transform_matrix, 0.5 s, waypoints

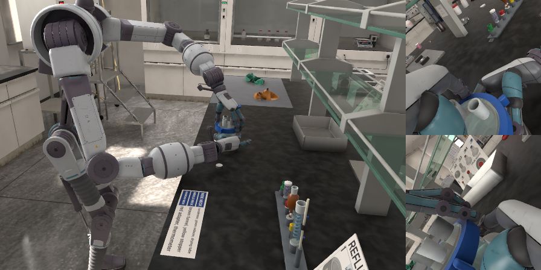R 673 17 879, 5 99 -10, 99 -6 -12, 116, tips 10 6 155, 33 108 157, 6 176 138. L 673 28 928, 2 0 -100, -66 75 -1, 112, tips 22 7 153, 30 -128 154, 5 -123 154. Base. Camera 364 -1474 1512, 11 92 -39, 99 -11 3
right matrix: 0.126 0.991 0.046 0.673 0.089 -0.058 0.994 0.017 0.988 -0.121 -0.095 0.879; gripper: 0.116; thumb: 0.010 0.006 0.155; index: 0.033 0.108 0.157; middle: 0.006 0.176 0.138
left matrix: -0.749 -0.662 0.015 0.673 -0.662 0.749 0.003 0.028 -0.013 -0.008 -1.000 0.928; gripper: 0.112; thumb: 0.022 0.007 0.153; index: 0.030 -0.128 0.154; middle: 0.005 -0.123 0.154
base: 0.000 0.000 0.000

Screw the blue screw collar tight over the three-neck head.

right matrix: 0.107 0.993 0.051 0.676 0.092 -0.061 0.994 0.016 0.990 -0.101 -0.098 0.877; gripper: 0.101; thumb: 0.005 0.033 0.155; index: 0.033 0.093 0.157
left matrix: -0.966 -0.257 0.006 0.674 -0.257 0.967 0.006 0.029 -0.007 0.004 -1.000 0.925; gripper: 0.098; thumb: 0.022 -0.019 0.156; index: 0.030 -0.112 0.158; middle: 0.006 -0.111 0.155
